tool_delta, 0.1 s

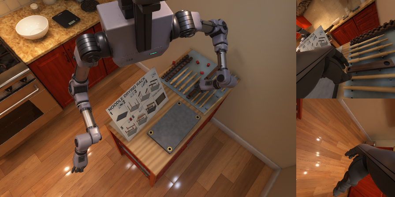R -410 1158 259, -57 79 21, 25 41 -88, 96, tips 15 -12 123, 26 105 124, 5 106 125, -16 106 122, -40 102 103. L 369 1089 715, -11 99 6, 94 12 -33, 21, tips 15 -29 125, 22 -65 125, 5 -65 125, -11 -40 66, -27 -37 60. Base. Camera 1204, 0 86 51, 100 0 0

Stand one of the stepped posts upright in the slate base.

R500500500 L532485515501502518501t500500500i500500500m500500500r500500500l500500501 B500500500
